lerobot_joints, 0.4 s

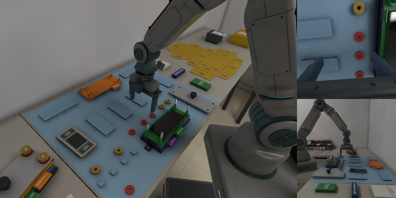R joints 7 24 -23 121 16 38 84, 437 -185 72, 0 0 -100, -82 57 0, 100. Torso joints 470. Base. Camera 412 360 543, 0 -77 -63, -99 -7 9
{"j1.pos": 7.2, "j2.pos": 24.3, "j3.pos": -22.7, "j4.pos": 120.8, "j5.pos": 15.5, "j6.pos": 37.7, "j7.pos": 84.1, "grip.pos": 91, "t1.pos": 470.1, "forward.pos": 0.0, "left.pos": 0.0, "turn_left.pos": 0.0}

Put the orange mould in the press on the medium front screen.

{"j1.pos": 12.9, "j2.pos": 37.5, "j3.pos": -21.5, "j4.pos": 97.4, "j5.pos": 17.8, "j6.pos": 48.2, "j7.pos": 82.2, "grip.pos": 91, "t1.pos": 470.1, "forward.pos": 0.0, "left.pos": 0.0, "turn_left.pos": 0.0}
